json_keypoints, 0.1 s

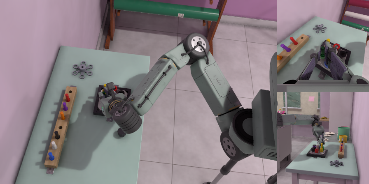R 731 -97 86, 46 -67 -58, -83 -56 -1, 11. Base. Camera 558 535 1054, 4 -57 -82, -98 -17 7
{"arm": {"points": [675.1, -16.2, 156.1, 743.2, -87.9, 86.4, 717.9, -105.2, 86.2]}, "base": [0.0, 0.0, 0.000]}

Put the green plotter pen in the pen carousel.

{"arm": {"points": [675.2, -16.3, 153.2, 741.8, -88.8, 83.3, 719.3, -104.2, 83.2]}, "base": [-0.1, -0.1, 0.000]}
